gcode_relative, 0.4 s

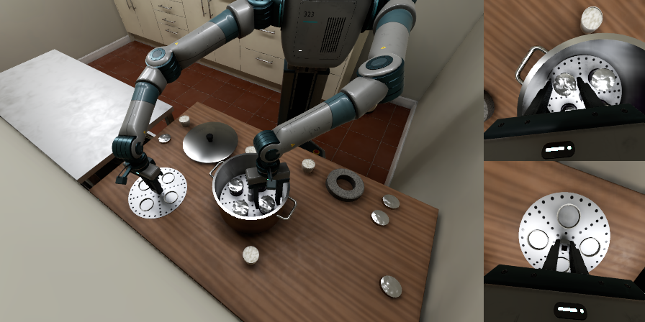R 673 -583 819, 0 0 -100, -30 -95 0, 22. L 697 -139 872, 16 6 -99, 34 -94 0, 63. Base. Camera 1054 -147 1586, -59 -12 -80, -16 99 -4

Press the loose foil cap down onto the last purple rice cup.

T1 G91 G1 X0.1 Y0.2 Z-0.7 A0.1 B0.1 C0.0 S0.4
T2 G91 G1 X5.3 Y1.3 Z11.3
